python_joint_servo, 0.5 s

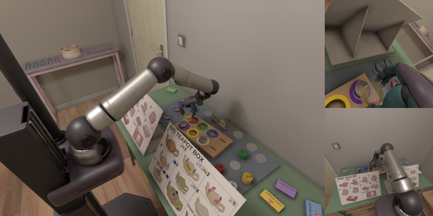R joints -3 68 -1 55 32 80 -133, 605 119 128, 0 0 -100, -56 83 0, 42, tips 15 18 124, 24 76 125, 6 74 125, -10 43 56, -22 42 51. Torso joints 779. Base. Camera 113 -509 816, 36 70 -62, 86 -50 -7
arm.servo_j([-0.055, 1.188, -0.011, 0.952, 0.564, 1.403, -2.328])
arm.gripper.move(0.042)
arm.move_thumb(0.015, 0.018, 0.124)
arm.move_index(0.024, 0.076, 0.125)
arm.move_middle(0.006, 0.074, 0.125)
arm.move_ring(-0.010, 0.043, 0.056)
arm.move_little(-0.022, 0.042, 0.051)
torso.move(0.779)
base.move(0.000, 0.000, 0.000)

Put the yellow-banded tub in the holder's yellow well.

arm.servo_j([0.012, 1.297, -0.021, 0.872, 0.427, 1.496, -2.568])
arm.gripper.move(0.028)
arm.move_thumb(0.016, 0.031, 0.122)
arm.move_index(0.023, 0.068, 0.124)
arm.move_middle(0.006, 0.068, 0.123)
arm.move_ring(-0.010, 0.042, 0.056)
arm.move_little(-0.021, 0.041, 0.052)
